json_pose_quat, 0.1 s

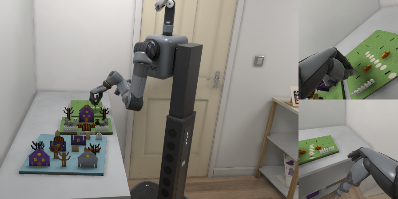R 430 -110 78, -10 52 -85, 99 2 -10, 96, tips 17 -13 122, 29 106 123, 6 107 125, -18 107 121. L 422 206 85, 5 4 -100, -73 -69 -7, 0, tips 17 -39 123, 24 -52 125, 6 -51 125, -13 -42 57. Base. Camera -811 1639 764, 47 -82 -32, -85 -52 9
{"right": {"position": [0.430, -0.110, 0.078], "rotation": [0.229, -0.682, -0.677, -0.154], "gripper": 0.096, "thumb": [0.017, -0.013, 0.122], "index": [0.029, 0.106, 0.123], "middle": [0.006, 0.107, 0.125], "ring": [-0.018, 0.107, 0.121]}, "left": {"position": [0.422, 0.206, 0.085], "rotation": [0.031, -0.918, 0.396, -0.016], "gripper": 0.000, "thumb": [0.017, -0.039, 0.123], "index": [0.024, -0.052, 0.125], "middle": [0.006, -0.051, 0.125], "ring": [-0.013, -0.042, 0.057]}, "base": [0.000, 0.000, 0.000]}

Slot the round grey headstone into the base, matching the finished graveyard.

{"right": {"position": [0.430, -0.110, 0.077], "rotation": [0.228, -0.683, -0.677, -0.154]}, "left": {"position": [0.420, 0.200, 0.069], "rotation": [0.028, -0.918, 0.396, -0.016], "thumb": [0.021, -0.065, 0.110], "index": [0.023, -0.036, 0.118], "middle": [0.006, -0.037, 0.117], "ring": [-0.013, -0.041, 0.057]}}
